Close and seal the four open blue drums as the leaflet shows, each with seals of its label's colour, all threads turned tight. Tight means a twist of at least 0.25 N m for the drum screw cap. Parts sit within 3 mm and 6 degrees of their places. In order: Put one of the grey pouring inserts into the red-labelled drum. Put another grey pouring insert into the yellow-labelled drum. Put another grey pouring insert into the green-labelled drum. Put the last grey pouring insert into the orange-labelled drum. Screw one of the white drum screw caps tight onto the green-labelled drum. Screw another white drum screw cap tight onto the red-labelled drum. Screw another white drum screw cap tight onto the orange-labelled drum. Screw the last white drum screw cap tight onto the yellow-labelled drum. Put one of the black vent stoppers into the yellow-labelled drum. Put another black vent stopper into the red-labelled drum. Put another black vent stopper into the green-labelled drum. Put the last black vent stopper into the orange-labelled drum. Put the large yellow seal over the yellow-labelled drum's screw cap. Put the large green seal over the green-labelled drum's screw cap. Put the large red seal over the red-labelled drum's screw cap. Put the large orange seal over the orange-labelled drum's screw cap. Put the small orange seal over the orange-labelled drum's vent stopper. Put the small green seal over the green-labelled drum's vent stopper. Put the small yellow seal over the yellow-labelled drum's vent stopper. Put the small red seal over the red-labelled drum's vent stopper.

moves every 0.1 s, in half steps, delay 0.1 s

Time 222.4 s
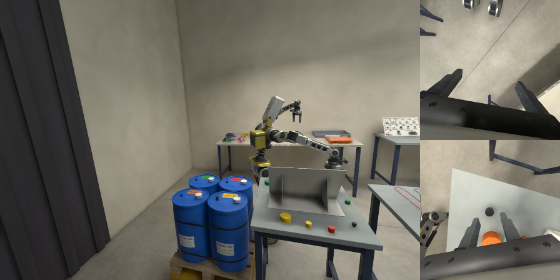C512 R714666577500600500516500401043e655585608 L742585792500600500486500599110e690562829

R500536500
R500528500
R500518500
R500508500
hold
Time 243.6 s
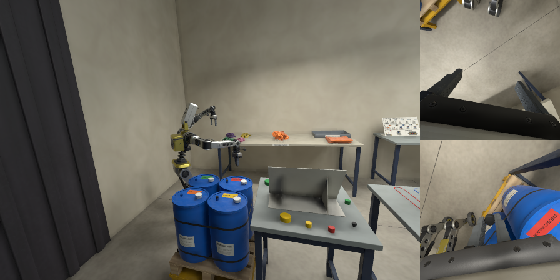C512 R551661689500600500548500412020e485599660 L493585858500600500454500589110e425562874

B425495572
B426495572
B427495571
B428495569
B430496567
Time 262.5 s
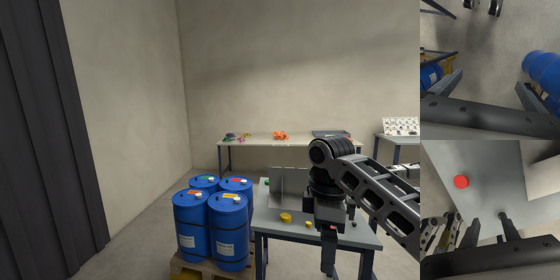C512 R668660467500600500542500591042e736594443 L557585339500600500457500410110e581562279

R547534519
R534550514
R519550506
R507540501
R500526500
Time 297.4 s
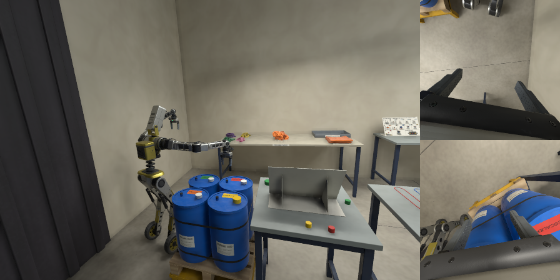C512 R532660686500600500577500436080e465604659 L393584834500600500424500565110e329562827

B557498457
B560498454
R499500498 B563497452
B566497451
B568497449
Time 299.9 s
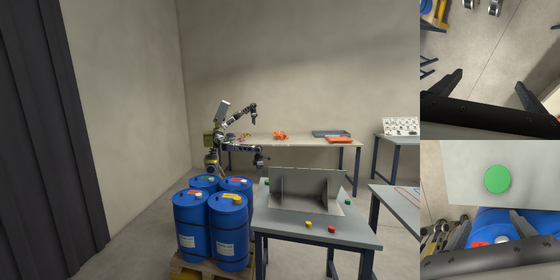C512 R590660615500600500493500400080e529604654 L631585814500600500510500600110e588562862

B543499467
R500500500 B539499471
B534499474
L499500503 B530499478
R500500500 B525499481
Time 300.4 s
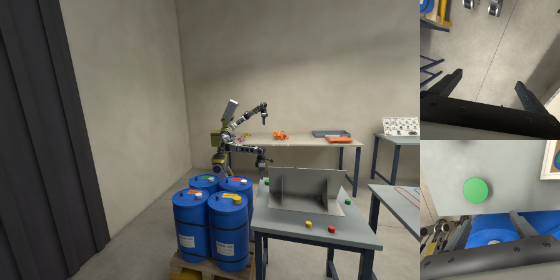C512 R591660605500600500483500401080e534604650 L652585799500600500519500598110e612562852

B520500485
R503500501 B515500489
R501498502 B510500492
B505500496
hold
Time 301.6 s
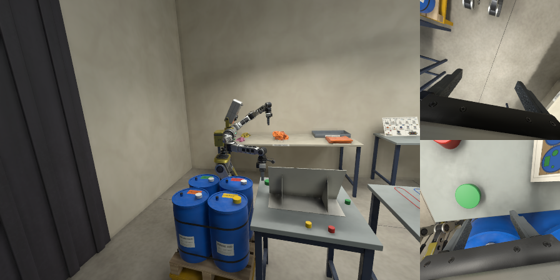C512 R592660601500600500478500402080e539604648 L661585792500600500524500597110e626562845

R564500539
R559500538
R538500523
hold
hold
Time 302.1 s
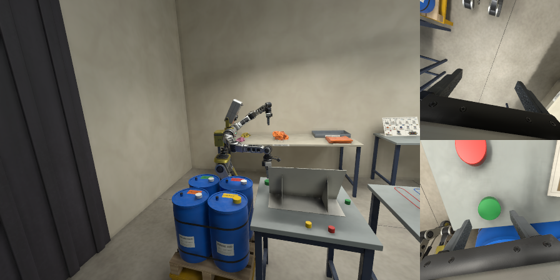C512 R606660609500600500478500402080e546605648 L661585792500600500524500597110e626562845

R500500500
R500504500
R500526500499500498500
R500548500
R500558500
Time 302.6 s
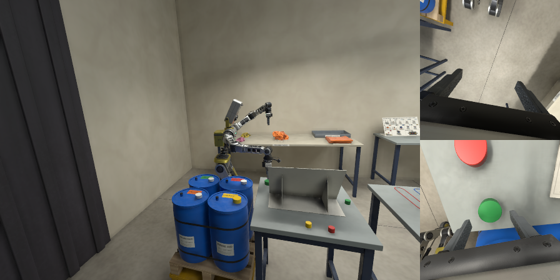C512 R606665609500600500478500402080e545607648 L661585792500600500524500597110e626562845

R501556502
R500542500
R500524500
R500510500
hold
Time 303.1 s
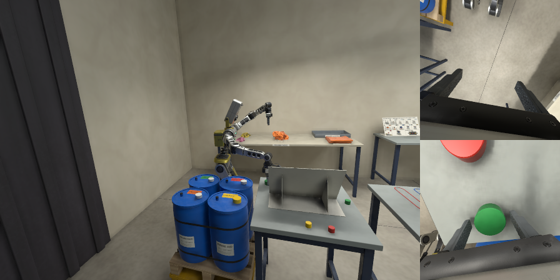C512 R606675609500600500478500402080e547610649 L661585792500600500524500597110e626562845

hold
R500500500
hold
R500500500500500500465
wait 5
R500468500
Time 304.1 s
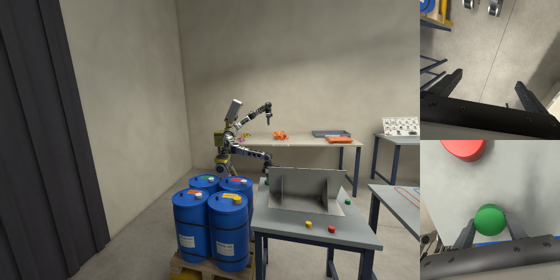C512 R606675609500600500478500402058e547610649 L661585792500600500524500597110e626562845

R497438504499500498500
R477428516
R453440532
R434466546
R421490557
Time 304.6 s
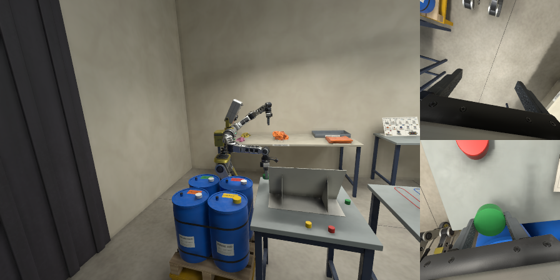C512 R600661613502600499478499402058e532603648 L661585792500600500524500597110e626562845

R416500560
R416500560
R423502556
R435502548e437472522
R461502529
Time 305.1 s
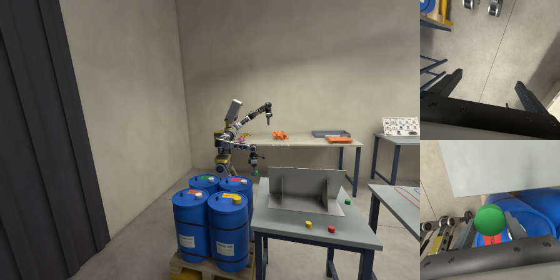C512 R579660629501600499478499402058e509592653 L661585792500600500524500597110e626562845

hold
hold
R503500501501500502500
hold
R500500500
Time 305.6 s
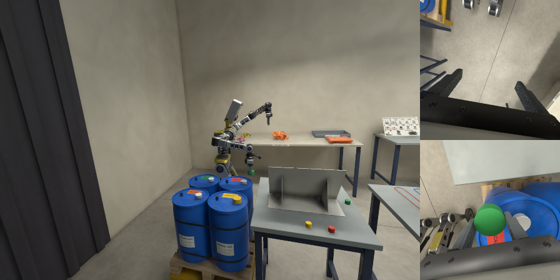C512 R576660631501600500478500402058e508592653 L661585792500600500524500597110e626562845

B499500499
B493500491
B482500476
R496498500 L496498497 B470501459
R493498499 B460502445
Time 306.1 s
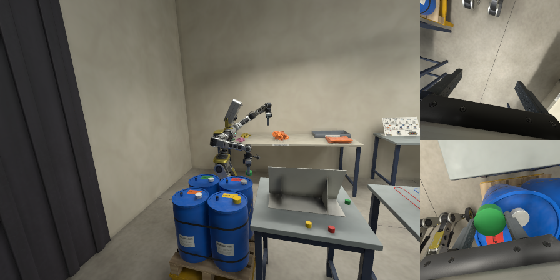C512 R564661631500600500474500404058e493592657 L657585787500600500528500596110e623562841

B453503436
R498500501 B450503433
R498500501500502500500 L498500501 B452503434
B457502441
B465502451
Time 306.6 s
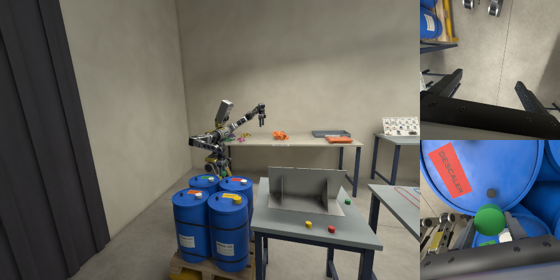C512 R509660636501600499453500412058e450592675 L634585769500600500548500588110e614562830

B475501466
R504500500 B488501483
R506500499 L504502500
L507502501
hold
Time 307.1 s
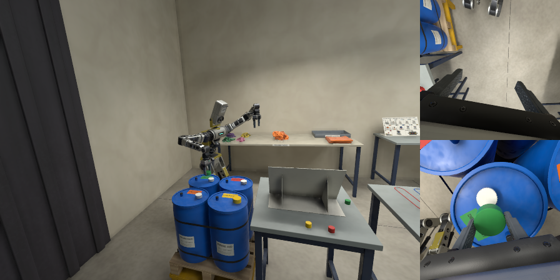C512 R484660644501600499444500417058e429592689 L622585762500600500557500582110e609562825

hold
hold
R500500500500498500500
hold
hold
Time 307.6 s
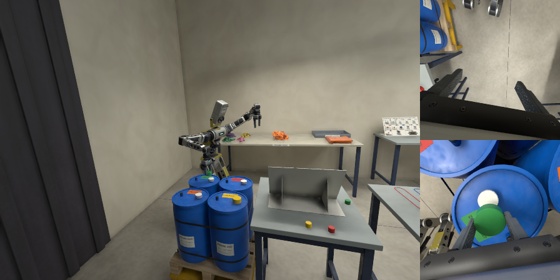C512 R484660643500600499444500417058e429592688 L622585762500600500557500582110e609562825

R518504487
R534510474
R531520478
R514530488
R503534496500500500500
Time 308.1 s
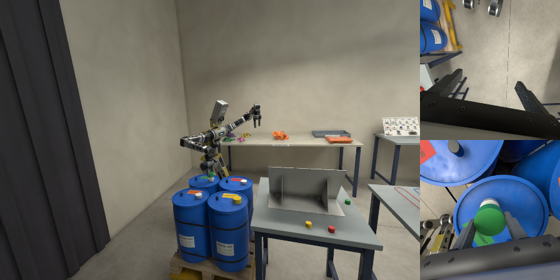C512 R490664639500600500445500417058e434595684 L622585762500600500557500582110e609562825

R500534500
R500534500
R500534500
R500530500
R500522500
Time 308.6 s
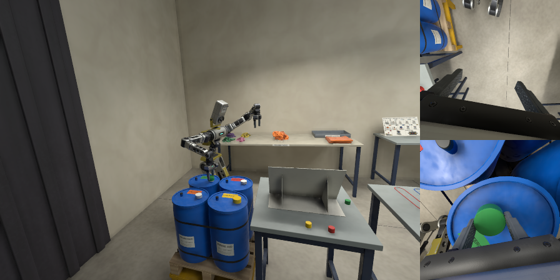C512 R490673639500600500445500417058e436596682 L622585762500600500557500582110e609562825

R500512500
hold
hold
R500504500
R500498500
hold
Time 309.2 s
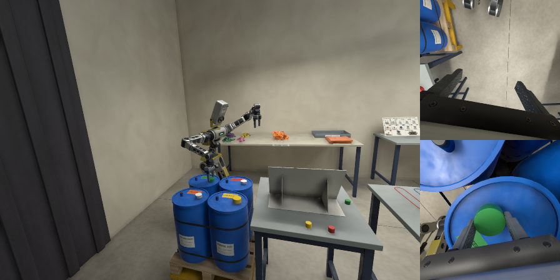C512 R490674639500600500445500417058e436596682 L622585762500600500557500582110e609563825

hold
hold
R500498500500500500522
hold
hold
hold
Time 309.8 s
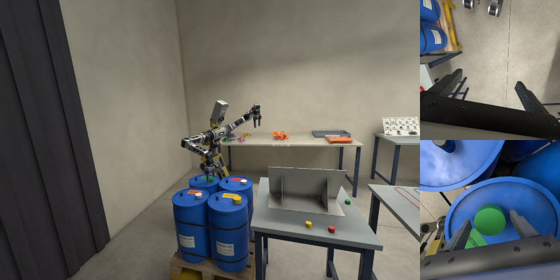C512 R490674639500600500445500417080e436596682 L622585762500600500557500582110e609562825

R500480500
R503446501
R525432496
R563446491
R593470489
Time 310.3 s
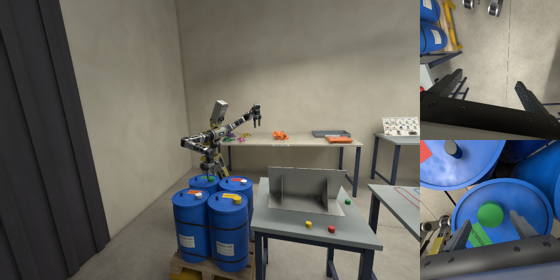C512 R493663638500600499444500417080e438597681 L622584762500600500557500582110e609562825

R607488487
R609498486
R611500485
R611502485e601522470
R612500487
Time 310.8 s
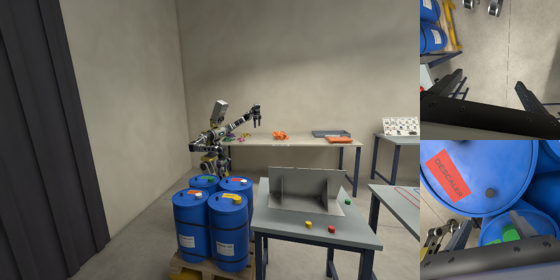C512 R519660635500600500445500417080e457606672 L622585762500600500557500582110e609562825

R606498485
R597500488
R570500492
R531500496
R505502497
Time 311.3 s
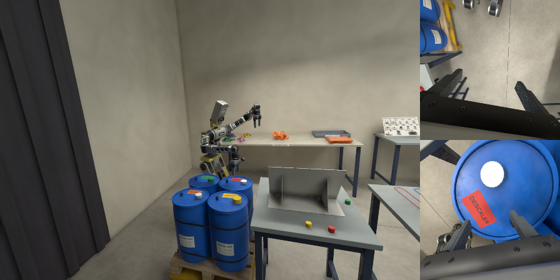C512 R546660632500600500445500417080e484609668 L623585762500600500557500582110e609563825

hold
hold
hold
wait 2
R502500499
hold
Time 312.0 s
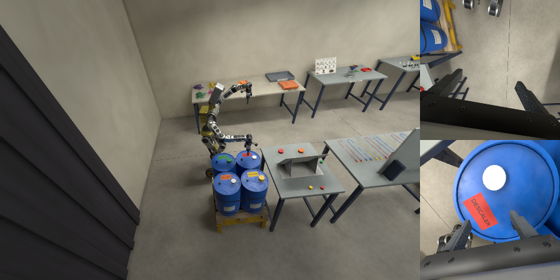C541 R575864599500600500481500402080e504813609 L595789750500600500521500598110e558767802

hold
hold
B503500501
B511500504
B523500507
B535500511
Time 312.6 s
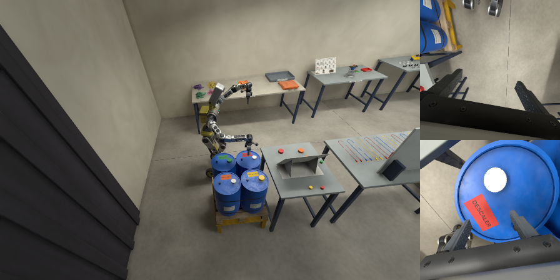C541 R579864600501600500482500402080e510813609 L597788750500600500520500598110e562767802

B545501514
B553501517
B559501518
B563501520
B565501521
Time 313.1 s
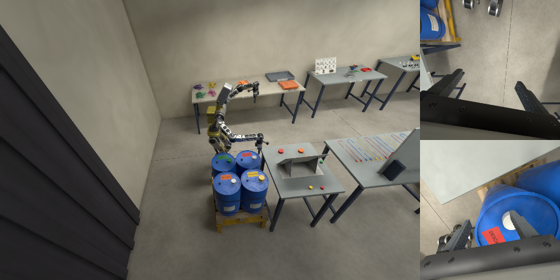C541 R613864601500600500488500401080e546813606 L623788752500600500514500599110e585767802

L500500502 B565501521
B563501520
B558501518
B551501516
B542501513
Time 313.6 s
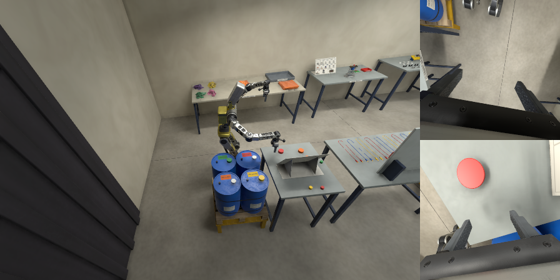C541 R656865606500600500495500400080e587813606 L654789758500600500507500600110e612767805

B532501510
B520500507
B509500503
L496498498
hold
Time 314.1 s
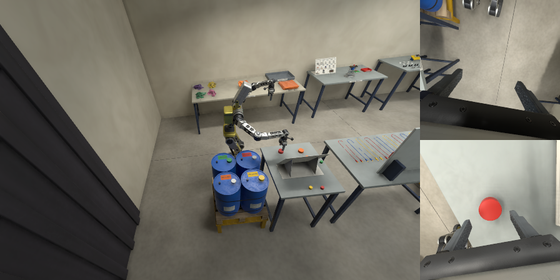C541 R672865609500600500498500400080e599813607 L666789761500600500504500600110e620767806

hold
hold
hold
hold
R504524500
R506548500
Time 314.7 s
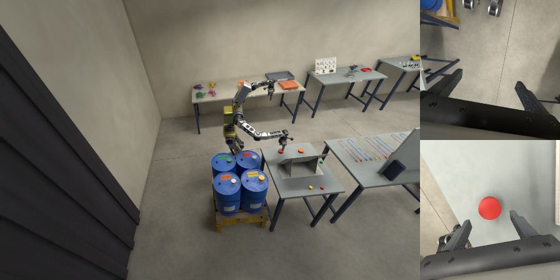C541 R671865609501600500498500400080e599813607 L665789760500600500504500600110e620767806

R506560500
R502556500
R500542500
R500526500
R500510500
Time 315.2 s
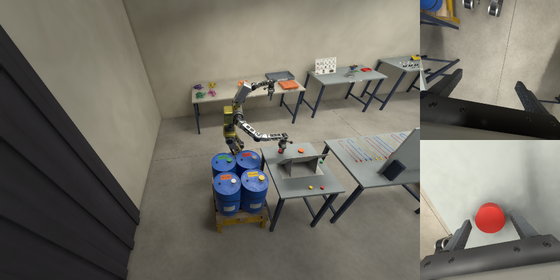C541 R672878609500600500498500400080e600818609 L665789760500600500504500600110e620767806

hold
hold
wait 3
R498500500
hold
hold
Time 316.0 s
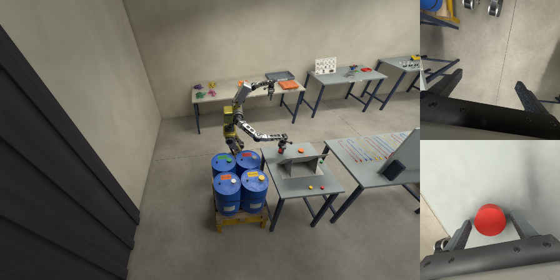C541 R672879609500600500498500400080e600818609 L665789760500600500504500600110e620767806

hold
R500500500500500500465
hold
hold
hold
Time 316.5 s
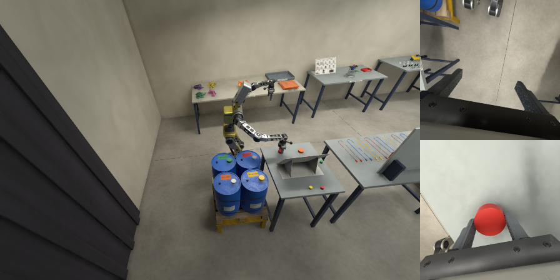C541 R672879609500600500498500400058e600818609 L665789760500600500504500600110e620767806

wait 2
R500464500
R494432498
R467426492
R435446486
R409470480
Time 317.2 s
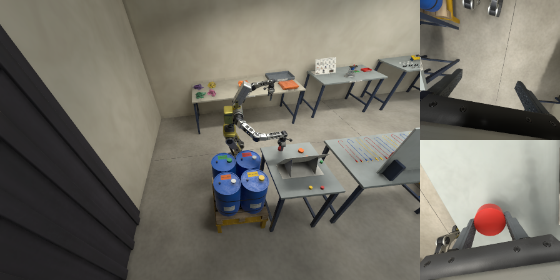C541 R665865607501600499498499400058e593813603 L665789761500600500504500600110e620767806

R394490477
R392500475
R392502475
R390500475
R390500475
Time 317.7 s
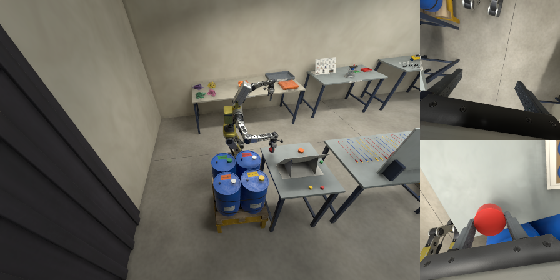C541 R640864602501600499498499400058e570808594 L665789760500600500504500600110e620767806

R390500477
R392500477
R392500475e401456516
R392500475e401460524
R392500475e404462532
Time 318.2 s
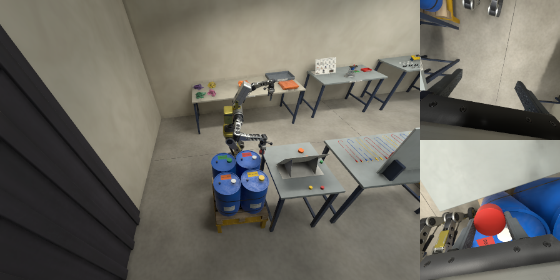C541 R607864595501600500498500400058e536794596 L665789760500600500504500600110e620767806

R394500477e412464538
R402500478
R417500481
R449500487
hold
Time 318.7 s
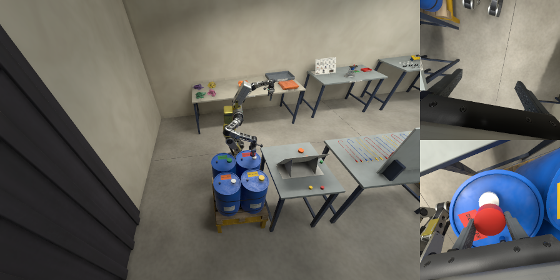C541 R584864590501600500498500400058e517786606 L665789761500600500504500600110e620766806

hold
hold
R526504500
R548510499
R542520499500500502500
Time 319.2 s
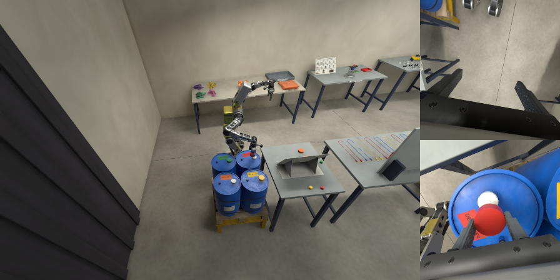C541 R589865590500600500498500400058e522788603 L665789761500600500504500600110e620766806

R520530499
R506534500
R502534500
R500536500e506510496
R500534500
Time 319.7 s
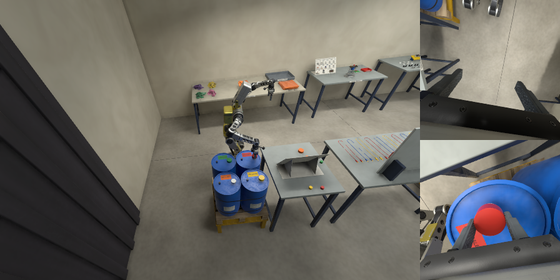C541 R592873589500600500498500400058e527789601 L665789760500600500504500600110e620766806

R500528500
R500522500
R500512500
hold
hold
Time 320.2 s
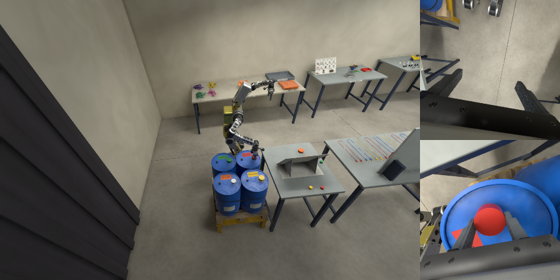C541 R592878589500600500498500400058e528790600 L665789761500600500504500600110e620767806

R502504500
R502498500
hold
hold
hold
R502498500500498500522
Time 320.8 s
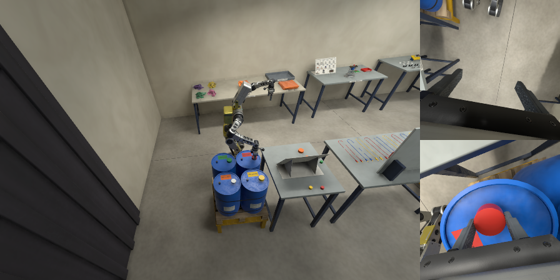C541 R592878589500600500498500400058e528790600 L665789760500600500504500600110e620767806

hold
hold
hold
R500486500
R500462500
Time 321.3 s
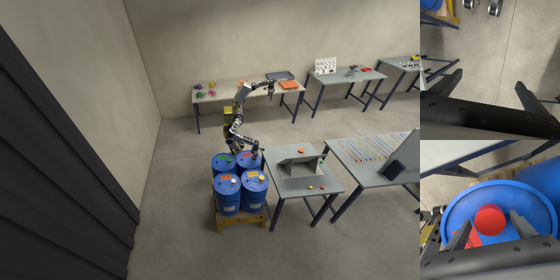C541 R592876589500600500499500400080e528790600 L665789760500600500504500600110e620767806

R500446500
R500440502
R500452502
R500478500
hold
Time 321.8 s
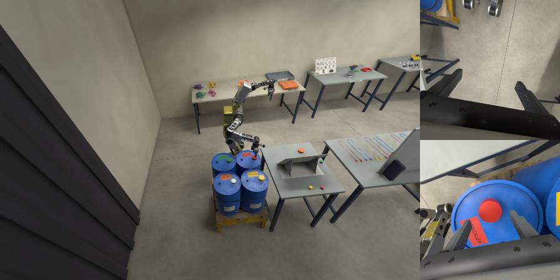C541 R592864590500600500499500400080e524788602 L665789761500600500504500600110e620767806

hold
R500500500
B500500501
B504500507
B512500519
B522501534
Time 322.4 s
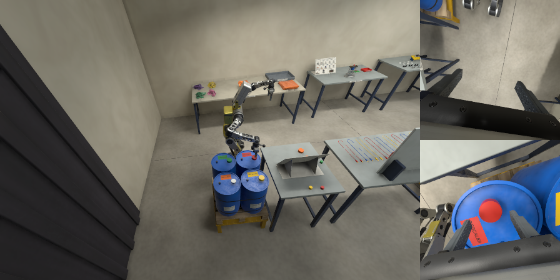C541 R594864590500600500500500400080e529788601 L665788762500600500503500600110e620767808

Le496494502 B531501547
R504500502e500508498 L502502504 B539502557
B544502565
R504500502 B547503571
B549504575
